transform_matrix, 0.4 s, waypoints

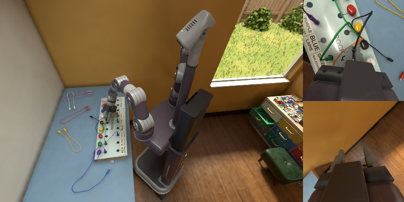R 234 -517 259, 26 -48 -84, -95 -28 -13, 60. L 425 219 75, -19 54 -82, 94 34 1, 11. Base. Camera -296 585 1043, 44 -56 -70, -76 -65 5
right matrix: 0.168 -0.951 0.258 0.234 -0.831 -0.277 -0.483 -0.517 0.531 -0.133 -0.837 0.259; gripper: 0.060
left matrix: -0.283 0.940 -0.191 0.425 0.768 0.341 0.542 0.219 0.575 0.007 -0.818 0.075; gripper: 0.011
base: 0.000 0.000 0.000

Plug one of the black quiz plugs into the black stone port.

left matrix: -0.285 0.939 -0.191 0.425 0.772 0.343 0.535 0.219 0.568 0.005 -0.823 0.057; gripper: 0.000
